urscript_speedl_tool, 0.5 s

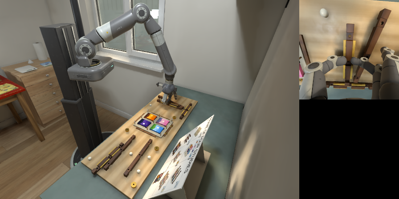R 149 675 1020, 0 100 0, 53 0 85, 10, tips 0 -19 158, 30 100 175, 0 14 160, -30 100 174. Base. Camera 729, 0 54 84, 100 -1 0

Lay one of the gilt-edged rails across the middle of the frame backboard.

speedl(in_tool([-0.002, -0.062, -0.086, 0.01, 0.01, -0.37]), a=5)
rq_move(255)
set_thumb([0.000, 0.000, 0.000])
set_index([0.000, 0.000, 0.000])
set_middle([0.000, 0.000, 0.000])
set_ring([0.000, 0.000, 0.000])
set_base([0.000, 0.000, 0.000])
